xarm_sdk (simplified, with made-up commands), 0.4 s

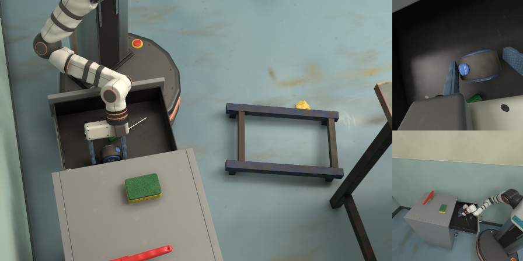R 387 -389 33, 50 -36 -79, -58 -81 0, 85. Camera 1008 -1023 1834, -25 42 -87, 75 65 10
arm.set_servo_cartesian([386.5, -389.2, 32.5, 179.8, -38.0, -35.5])
arm.set_gripper_position(751)

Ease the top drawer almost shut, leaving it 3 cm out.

arm.set_servo_cartesian([388.8, -386.8, 33.2, 179.9, -38.0, -35.5])
arm.set_gripper_position(849)
